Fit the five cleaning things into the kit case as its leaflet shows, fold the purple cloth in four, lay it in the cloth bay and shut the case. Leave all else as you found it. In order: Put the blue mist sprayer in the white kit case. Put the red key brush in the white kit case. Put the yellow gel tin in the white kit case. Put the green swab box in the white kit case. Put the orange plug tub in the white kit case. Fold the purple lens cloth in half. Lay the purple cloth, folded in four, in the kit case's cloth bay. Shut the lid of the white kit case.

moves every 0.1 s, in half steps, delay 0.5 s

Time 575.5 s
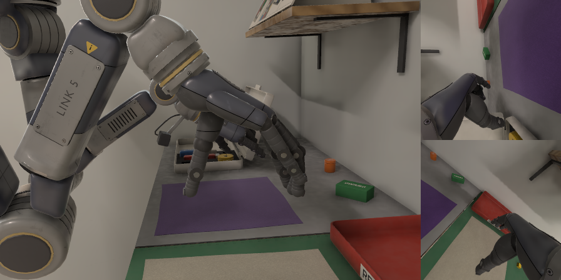C513 R506536347500600500600500506096t515488623i521606624m504606625r487607622l472604602e441550351 L519554447540572557419499559054t515501625i515406626m507456574r490460566l479461560e413557429

L583496441485510511500
L582496439484510513500
L576496441484510513500
L566498449485508511500
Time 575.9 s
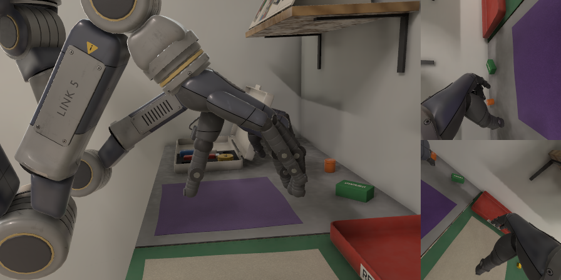C513 R506536347500600500600500506096t515488623i521606624m504606625r487607622l472604602e441550351 L538554433540577549423499564055t515501625i515406626m506456574r490460566l479461560e432552419

L550498462490506509500
L535498473494504504500
L519500486
L506500496498500499500
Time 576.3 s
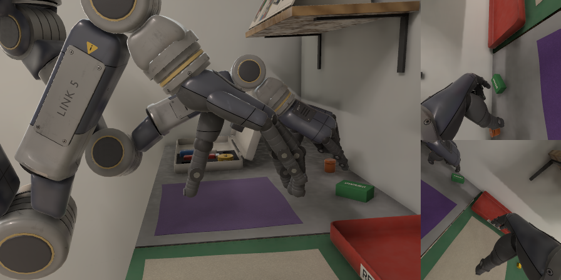C513 R506536347500600500600500506096t515488623i521606624m504606625r487607622l472604602e441550351 L556554420536585538428499570055t515501625i515406626m506456574r490460566l479461560e450542414

hold
L497498501
hold
hold
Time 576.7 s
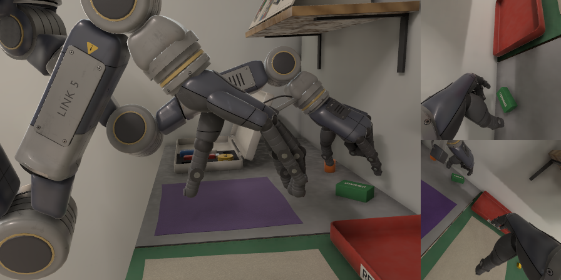C513 R506537347500600500600500506096t515488623i521606624m504606625r487607622l472604602e441550351 L566553412532590531431499573055t515501625i515406626m506456574r490460566l479461560e462531412

L498510499
L498520499
L497532501
L497540501t500497500i500502500e494506500
L497536501t500496500
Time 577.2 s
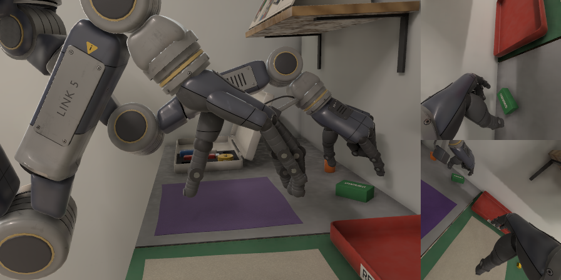C513 R506536347500600500600500506096t515488623i521606624m504606625r487607622l472604602e441550351 L567554411532590531431500573055t515501625i515406626m506456574r490460566l479461560e462531412

L498522499i500502500
L497510501t500496500i500502500
L497502501t500496500
Li500502500
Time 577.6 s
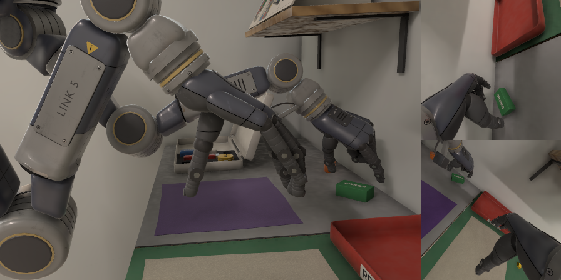C513 R506536347500600500600500506096t515488623i521606624m504606625r487607622l472604602e441550351 L567558411532590531431500573055t515501625i515406626m506456574r490460566l479461560e461532413

Lt500497500i500502500
Lt500497500
Lt500497500i500502500
Lt500497500i500502500
